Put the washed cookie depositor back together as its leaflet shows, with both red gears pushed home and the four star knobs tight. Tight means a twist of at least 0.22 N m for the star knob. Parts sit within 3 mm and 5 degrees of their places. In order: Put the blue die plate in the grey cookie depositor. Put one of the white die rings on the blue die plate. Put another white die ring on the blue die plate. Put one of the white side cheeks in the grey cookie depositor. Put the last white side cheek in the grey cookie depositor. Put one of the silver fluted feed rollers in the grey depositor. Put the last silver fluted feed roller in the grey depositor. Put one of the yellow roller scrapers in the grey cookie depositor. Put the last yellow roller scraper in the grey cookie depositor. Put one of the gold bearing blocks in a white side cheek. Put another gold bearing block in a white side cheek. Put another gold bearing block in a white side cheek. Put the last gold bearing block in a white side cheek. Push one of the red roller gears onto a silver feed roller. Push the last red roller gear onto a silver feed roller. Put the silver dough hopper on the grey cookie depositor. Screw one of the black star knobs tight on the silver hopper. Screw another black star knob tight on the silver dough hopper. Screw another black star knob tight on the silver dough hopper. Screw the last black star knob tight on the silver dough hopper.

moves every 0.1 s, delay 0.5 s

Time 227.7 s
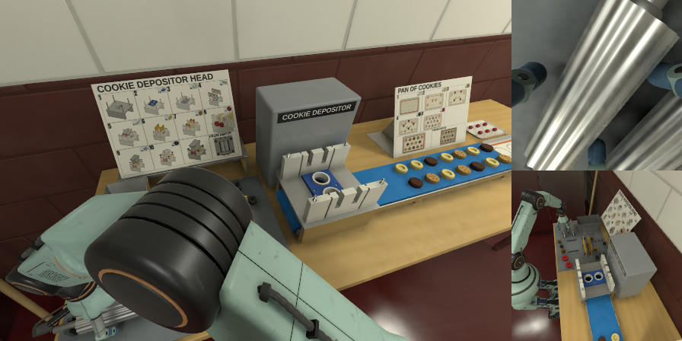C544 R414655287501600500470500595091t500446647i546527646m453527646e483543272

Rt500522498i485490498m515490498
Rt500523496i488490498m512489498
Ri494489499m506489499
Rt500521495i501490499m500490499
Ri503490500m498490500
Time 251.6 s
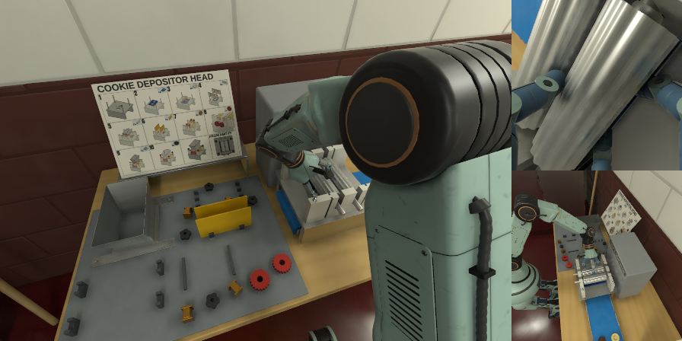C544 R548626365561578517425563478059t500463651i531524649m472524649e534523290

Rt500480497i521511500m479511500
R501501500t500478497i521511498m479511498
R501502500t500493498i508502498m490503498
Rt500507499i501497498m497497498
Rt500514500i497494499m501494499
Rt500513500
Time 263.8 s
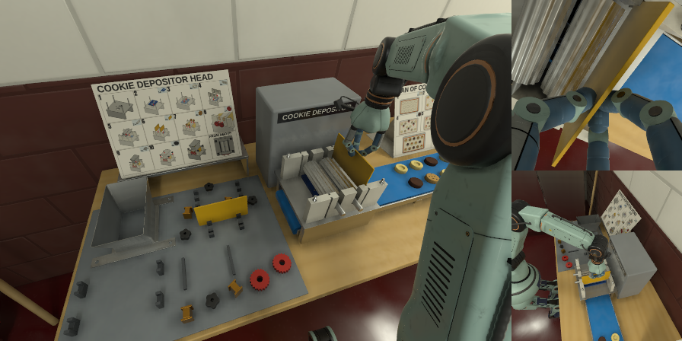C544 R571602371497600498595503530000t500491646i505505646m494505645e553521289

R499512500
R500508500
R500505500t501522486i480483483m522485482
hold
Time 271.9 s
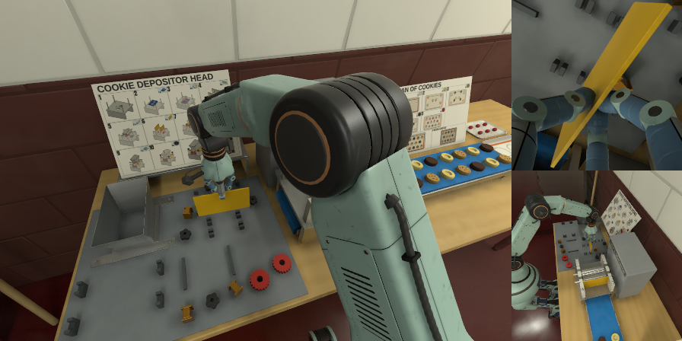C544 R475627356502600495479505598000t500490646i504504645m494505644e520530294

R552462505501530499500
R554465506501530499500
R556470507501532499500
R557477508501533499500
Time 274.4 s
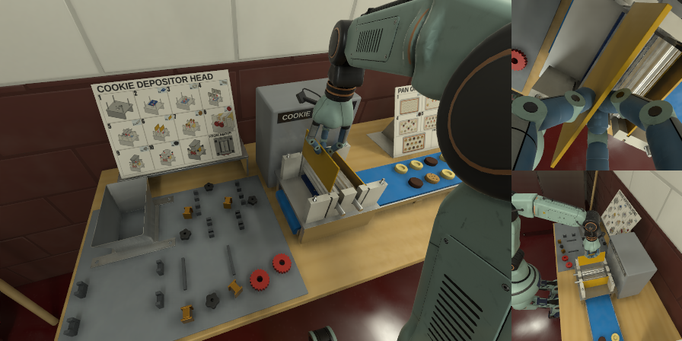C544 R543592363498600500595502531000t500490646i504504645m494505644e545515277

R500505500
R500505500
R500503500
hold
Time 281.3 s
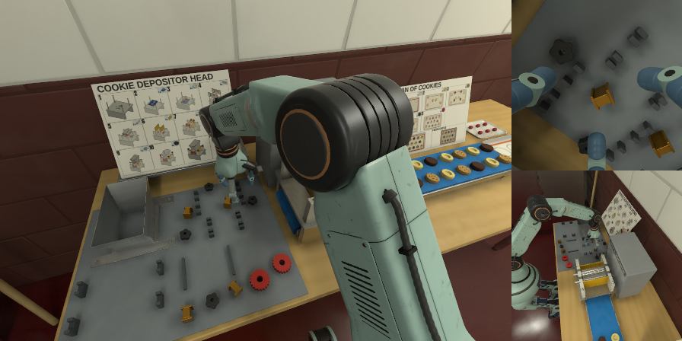C544 R484632363512599499416509446075t500454647i539523646m461523646e520532297

R493510502497474500500
R495508501497479500500
R498508501498486500500
R500511500499492500500
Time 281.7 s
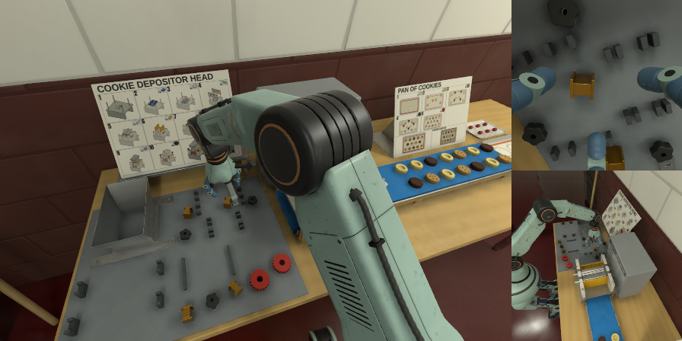C544 R477639363513599498453504412075t500454647i539523646m461523646e515538300

R500510500
R500505500
hold
hold
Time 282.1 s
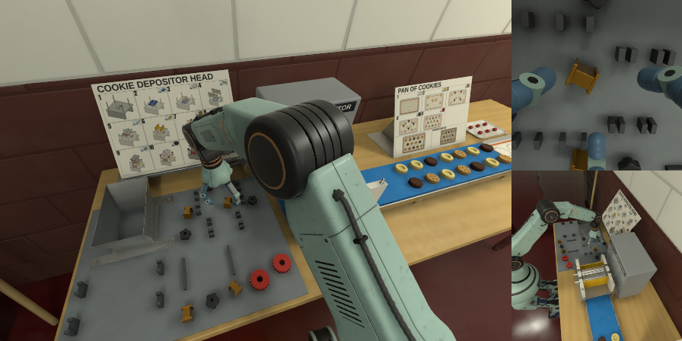C544 R474643364515599498487500401075t500454647i539523646m461523646e511542302

R500504498
R499508496
R499511497
R500513499
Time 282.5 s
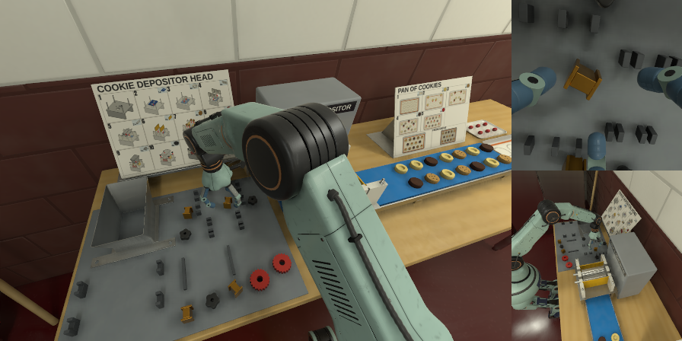C544 R474646364515599498492499400075t500454647i539523646m461523646e511544303

R501512500
R500509500
R500505500
hold
hold
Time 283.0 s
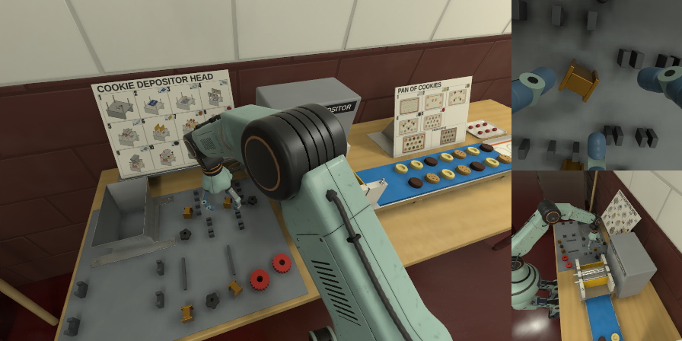C544 R474649363515599498492499400075t500454647i539523646m461523646e510544304

Rt500505500i496497500m504498500
hold
Rt500505500m504498500
Rt500505500i496498500m504498500
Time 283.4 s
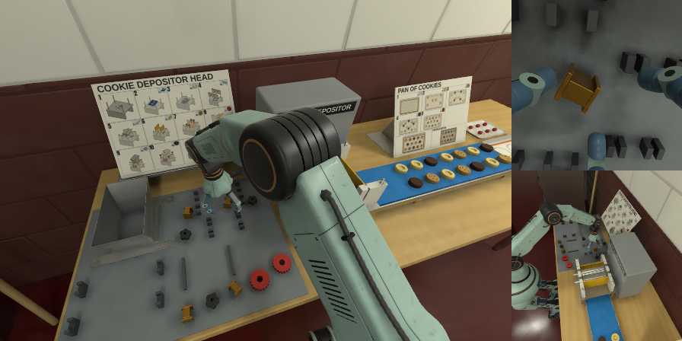C544 R474653363515599498492499400075t500454647i539523646m461523646e509546305

Rt500505500i496498500m504498500
Rt500500499i496498500m504498500
Rt500498500i496498500m504497500
Ri496498500m504497500
Ri496498500m504497500
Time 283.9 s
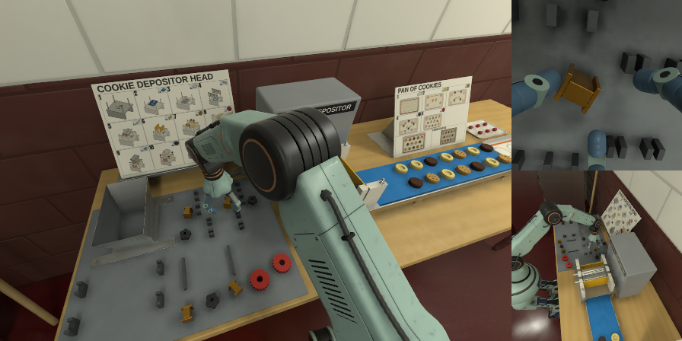C544 R474653363515599498492499400067t500459647i536521646m464521646e509546305

Ri496498500m504498500
Ri496498500m504498500
Ri496498500m504498500
Ri496498500m504498500
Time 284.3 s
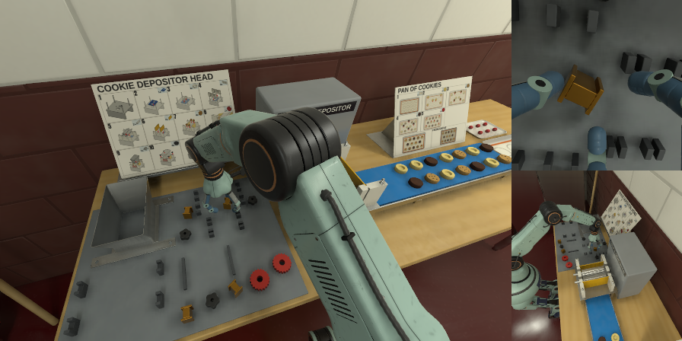C544 R474653363515599498492499400060t500460646i532519646m468519646e509546305

Ri496498500m504498500
Ri496498500m504498500
Ri496497500m504498500
Ri496497500m504498500
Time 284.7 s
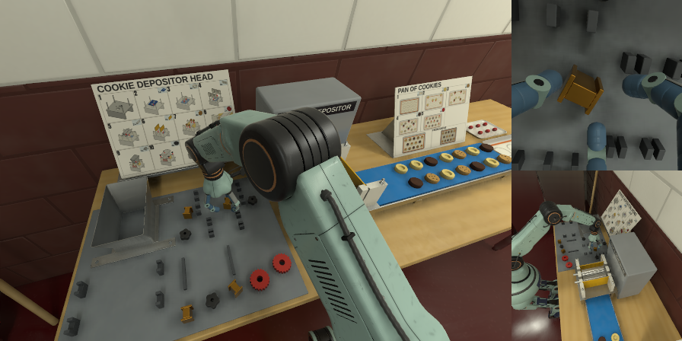C544 R474653363515599498492499400053t500459647i528516646m473516646e509546305

Ri496497500m504498500
Ri496498500m504498500
Ri496498500m504497500
Ri496498500m504497500
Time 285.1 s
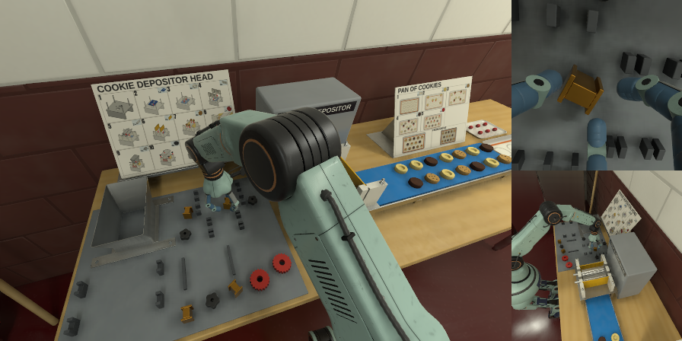C544 R474653363515599498492499400047t500459647i523514646m477513646e509546305

Ri496498500m504497500
Ri496498500m504498500
Ri496498500m504498500
Ri496497500m504498500
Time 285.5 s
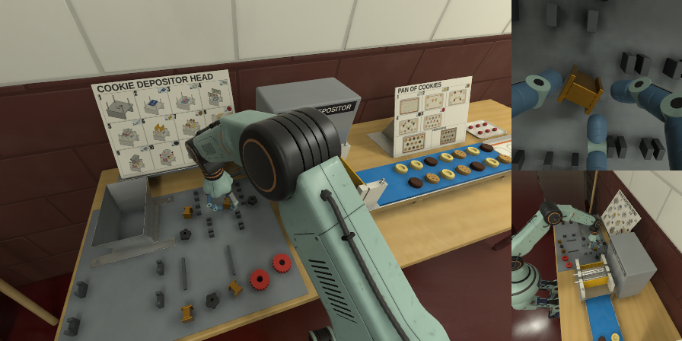C544 R474653363515599498492499400040t500459647i519511646m482511646e509546305

Ri496497500m504497500
Ri496497500m505497500
Ri495497500m505497500
Ri495497500m505497500
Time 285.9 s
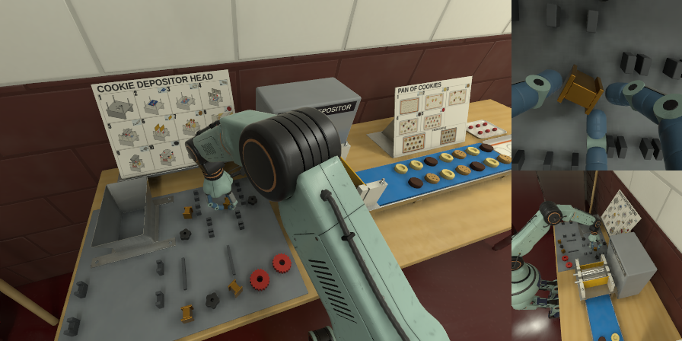C544 R474653363515599498492499400033t500459647i514508647m486508647e509546305

Ri495497500m505497500
Rt500504499i496498497m504498497
Rt500508498i492496494m508496494
Rt500511498i488494492m512494492
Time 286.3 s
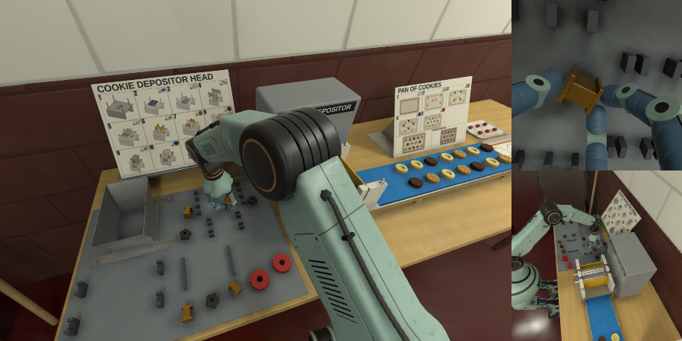C544 R474653363515599498492499400026t500459647i510506647m490505647e509546305

Rt500510498i489494493
hold
hold
R500486500
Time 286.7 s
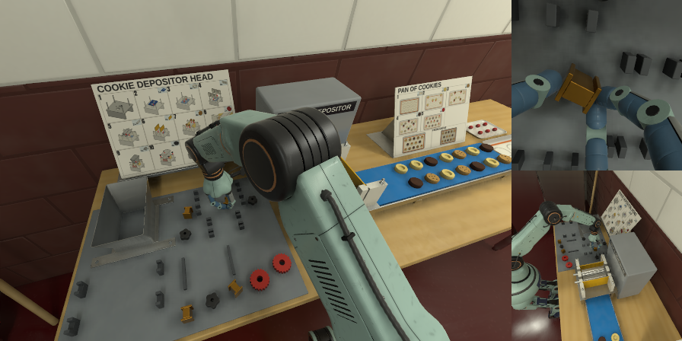C544 R474653363515599498492499400021t500460647i507503648m494503648e509546305

R500472500500501500500
R501471500501506500500
R502478500503513500500
R507481501504522500500
R512482501505529500500
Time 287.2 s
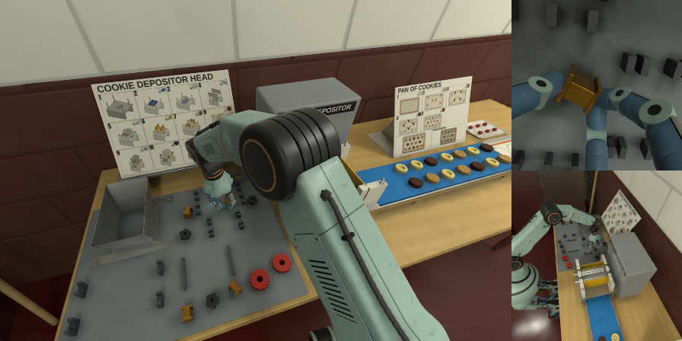C544 R474653363515599498492499400018t500462646i506503646m495503646e509546305

R517482501505532500500
R519482501506532500500
R520482501506533500500
R521481501506533501500
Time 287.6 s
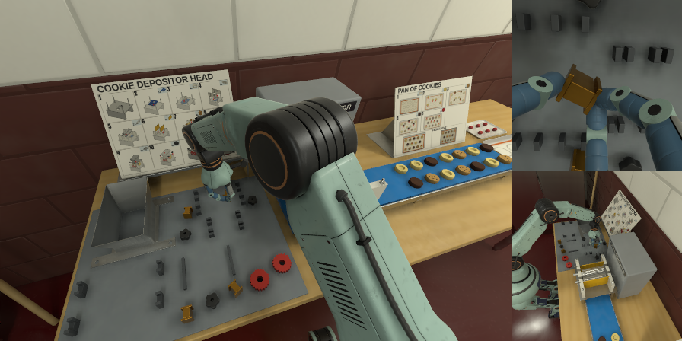C544 R475642363514599499478502403018t500462646i506503646m495503646e512541302

R523481501506533501500
R524482501505532501500
R524482502505532501500
R525482501505533501500
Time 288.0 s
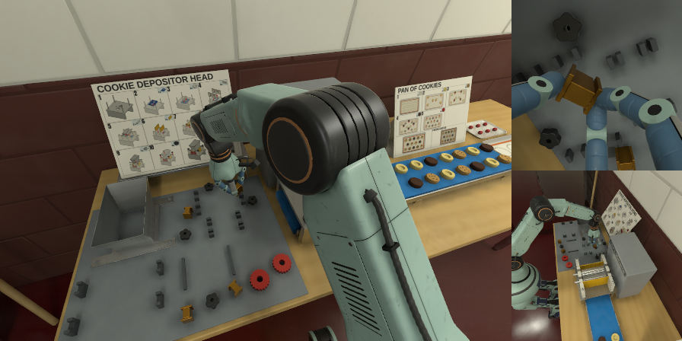C544 R482634363514599501435510424018t500462646i506503646m495503646e517535298

R525483501505533501500
R525484501506533501500
R526483501506533502500
R526484500505532502500
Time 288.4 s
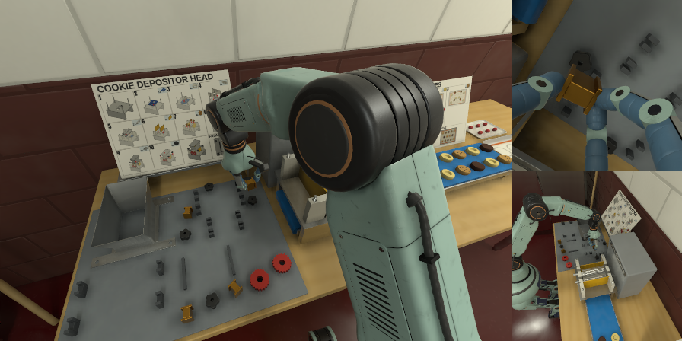C544 R492626364513599503407513466018t500462646i506503646m495503646e523529294

R526485500505533502500
R526485501506533502500
R526486501505533502500
R526486501505533502500
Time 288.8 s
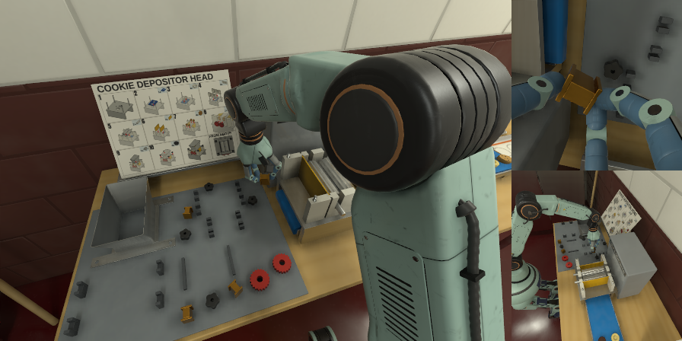C544 R503619364513599505402512516018t500462646i506503646m495503646e529524290

R526487501505533503500
R526488500505532503500
R526487500506533503500
R525488500505533503500
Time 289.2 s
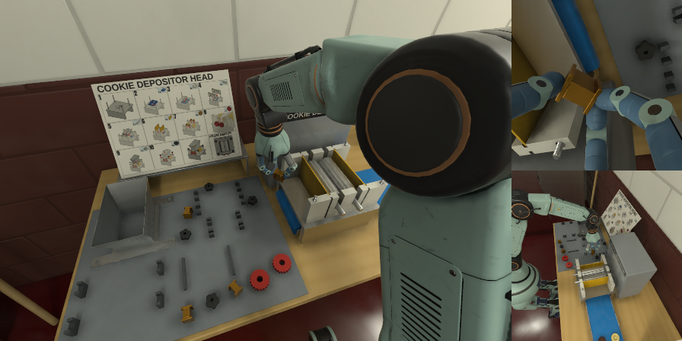C544 R514612365512599507421505562018t500462646i506503646m495503646e535520285

R525490500505533503500
R525491501505532503500
R524491500505532503500
R524491500505533504500
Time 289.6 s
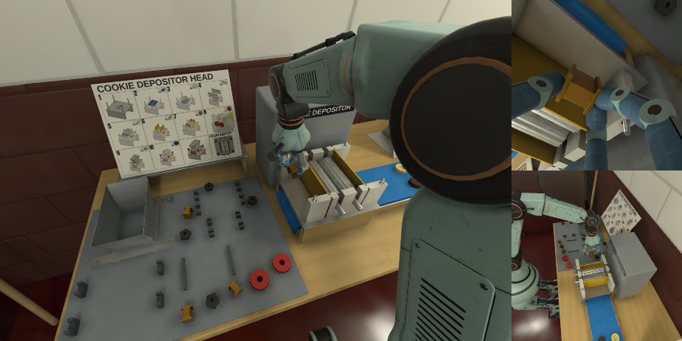C544 R526607365512599509461496592018t500462646i506503646m495503646e539517280

R524492500505533504500
R524493501505532504500
R522494501505529504500
R521495500504526503500
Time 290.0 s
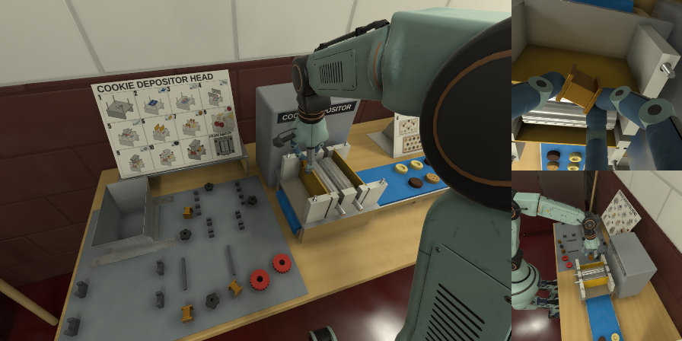C544 R537603365512599511509488599018t500462646i506503646m495503646e542515277

R518496500503521503500
R515497501503516502500
R509498500502509501500
R503500500
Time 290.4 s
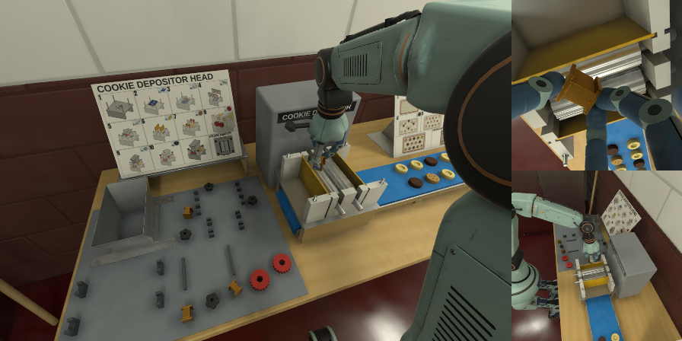C544 R547600366512598513555483581018t500462646i506503646m495503646e544514274

R500500500
hold
B500501500
B499505500
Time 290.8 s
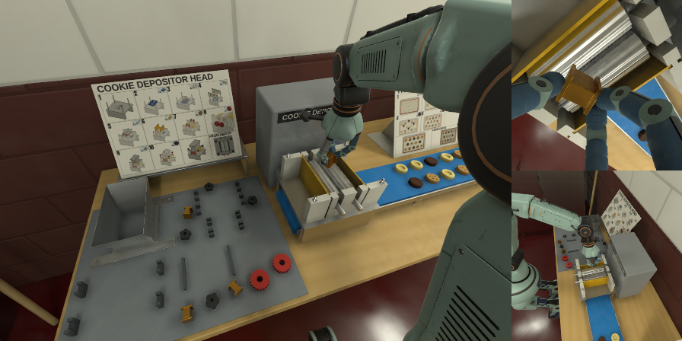C544 R554598366512598514577482561018t500462646i506503646m495503646e545513273

B498513500
B496521500
B495526500
B496528500
B496527500
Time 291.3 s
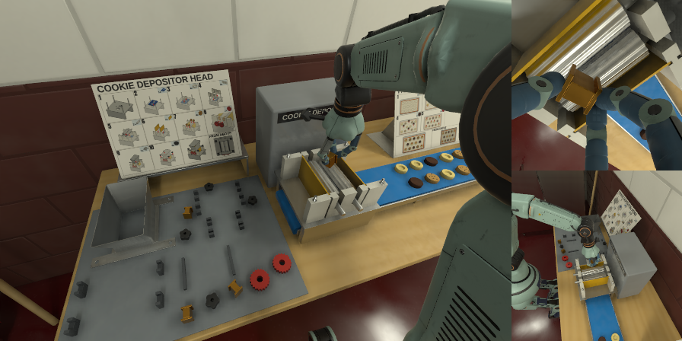C544 R554598366512598514577482561018t500462646i506503646m495503646e545513273

B497520500
B498512500
hold
hold
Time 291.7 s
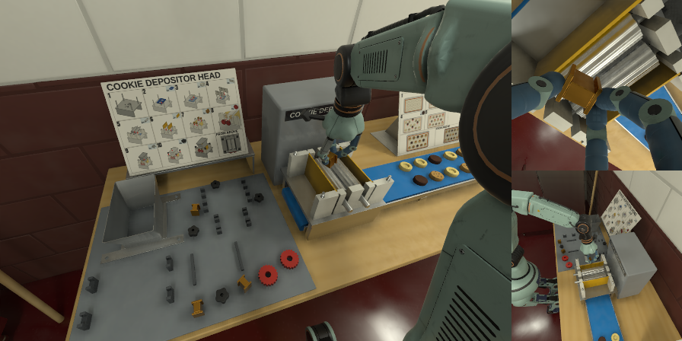C544 R554598366512598514577482561018t500462646i506503646m495503646e546513273

R506500506501508502500 B500500500
R510499510503517503500
R513499513504524504500
R515499515505528505500
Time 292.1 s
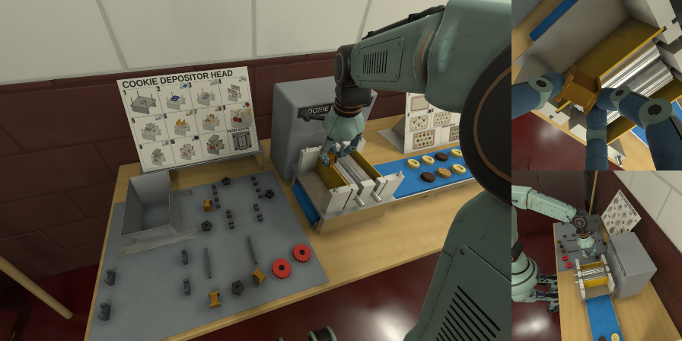C544 R555598366512598514577482561018t500462646i506503646m495503646e546513273

R516499516505531506500
R515499516505533506500
R515499516505532506500
R515500516505532506500
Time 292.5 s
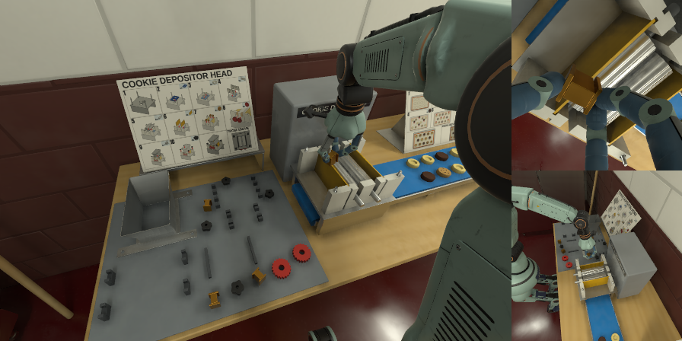C544 R557598368512598515584483551018t500462646i506503646m495503646e546514275

R515501516505532506500
R513501515505532506500
R512501514505532507500
R511501514505532507500
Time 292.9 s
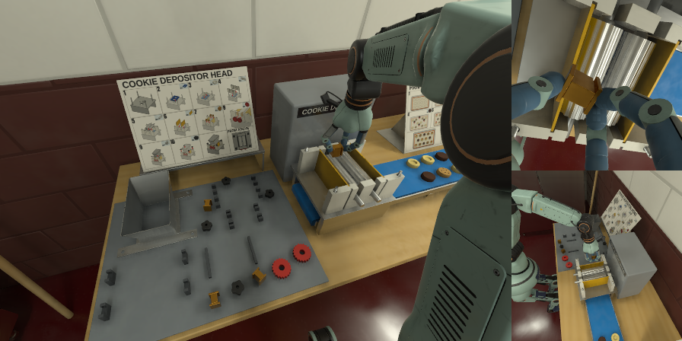C544 R563598375511598516599488507018t500462646i506503646m495503646e548516280

R510503513505532507500
R509503512505531507500
R507503510505529507500
R504503508504526506500
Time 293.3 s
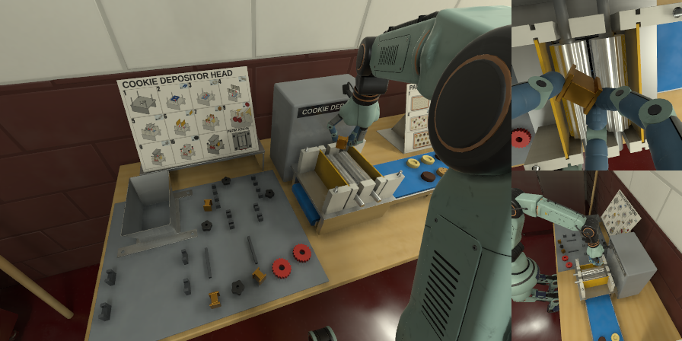C544 R569598382510598518591498459018t500462646i506503646m495503646e550519286

R501505507503521505500
R499508507502515503500
R498510508501508502500
R497510508
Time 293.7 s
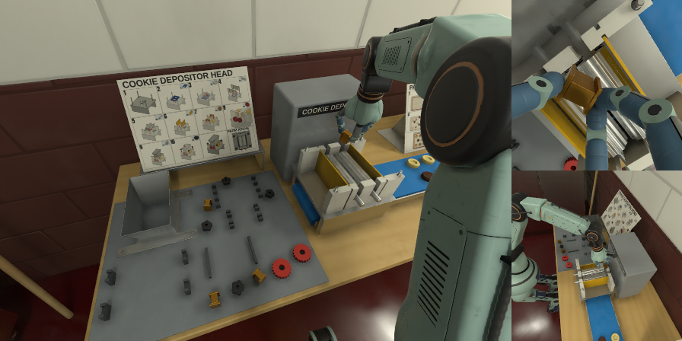C544 R574600388509598520561510421018t500462646i506503646m495503646e552522291

R498506505501500500500
hold
hold
R500502499499500500500
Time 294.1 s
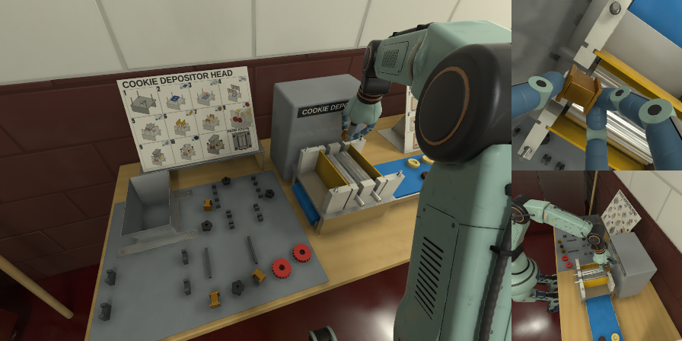C544 R575602391509597521532518407018t500462646i506503646m495503646e553524294

R500504499
R500504500
R500503500
R500503500
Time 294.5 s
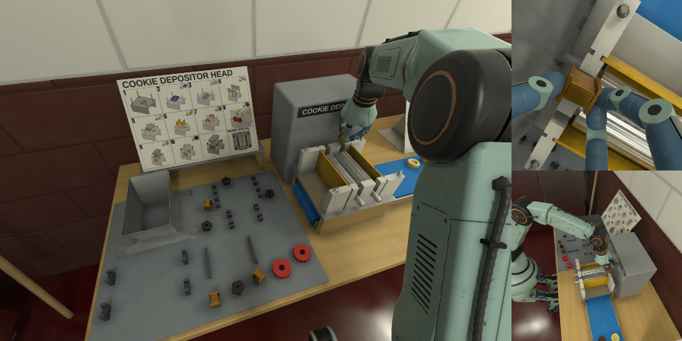C544 R574605393509597522530518406018t500462646i506503646m495503646e553525296

R500503500
R500503499
R500504499
R500504500
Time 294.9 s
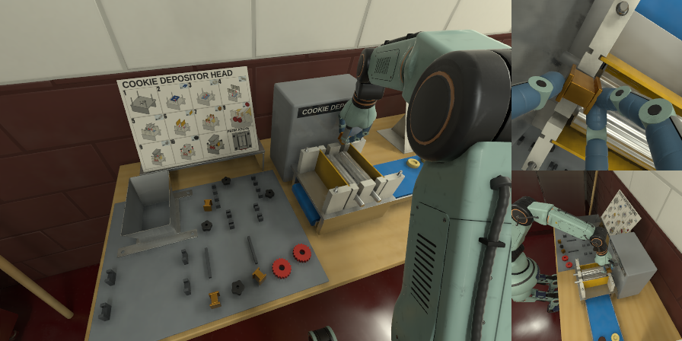C544 R574606393509597521530518406018t500462646i506503646m495503646e553526296

R500504500
R500502500
hold
hold
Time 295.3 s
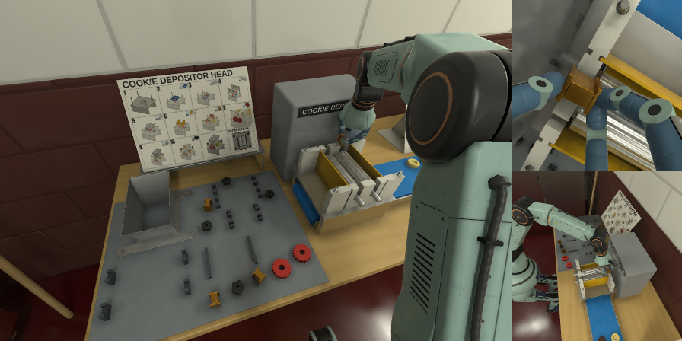C544 R574608393509597521530517406018t500462646i506503646m495503646e553526297

R500501501
R500503502501500501500
R500505502502500501500
R500506501
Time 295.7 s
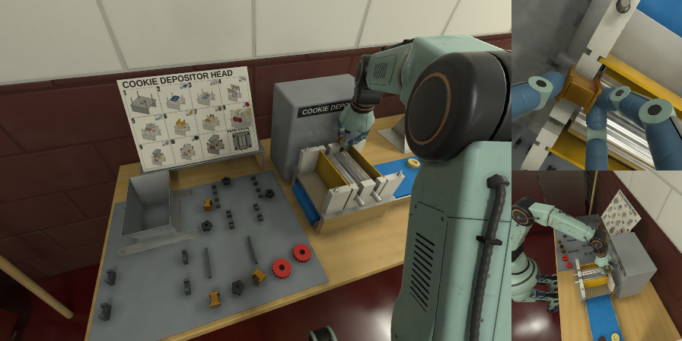C544 R574610393509597521530518406018t500462646i506503646m495503646e553526297

R499507501501500500500
R500509501
R500510501
R500510500
R500510500
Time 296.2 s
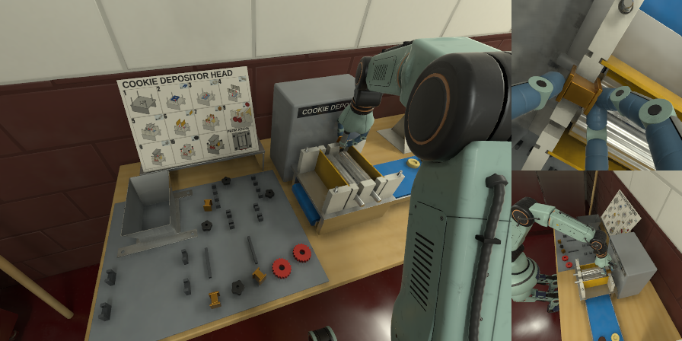C544 R574611394508597522529519406018t500462646i506503646m495503646e553526297

R500509500
R500506500
hold
hold
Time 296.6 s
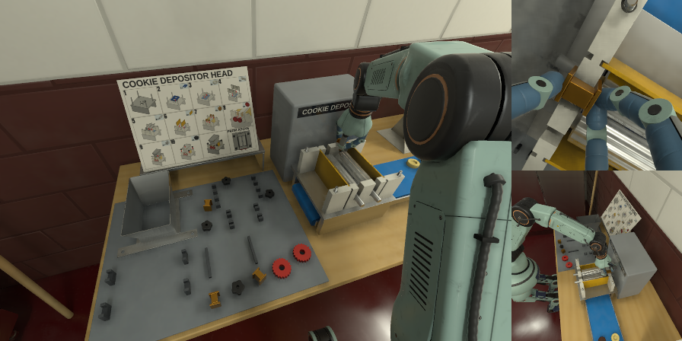C544 R574614394508597523529520406018t500462647i506503646m495503646e553527298

hold
Rt500492500i502502500m497502500
Rt500491501i502502501
Rt500490501
